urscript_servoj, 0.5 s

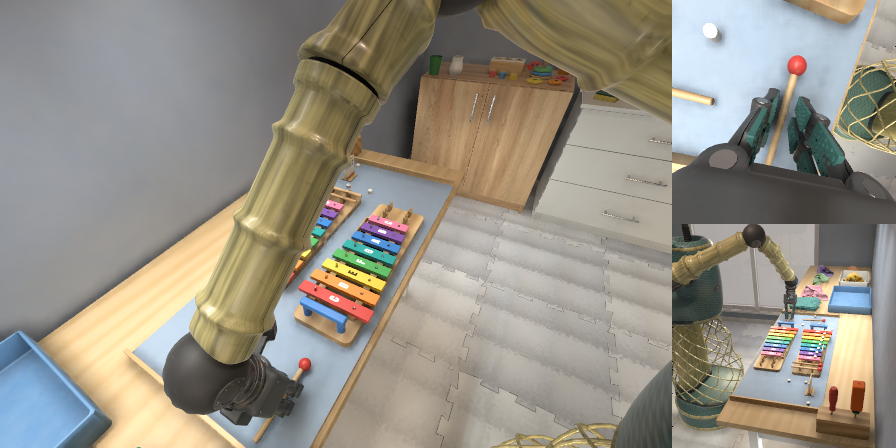R joints 118 -14 47 96 -60 -60 -11, 594 198 36, 3 -30 -95, -99 -13 1, 24. Torso joints 593. Base. Camera 371 293 581, 50 -58 -64, -78 -62 -5
servoj([2.0642, -0.2455, 0.8183, 1.6832, -1.0530, -1.0508, -0.1851])
rq_move(201)
set_torso([0.593])
set_base([0.000, 0.000, 0.0000])

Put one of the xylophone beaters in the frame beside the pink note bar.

servoj([2.0633, -0.2465, 0.8157, 1.6831, -1.0546, -1.0472, -0.1850])
rq_move(238)
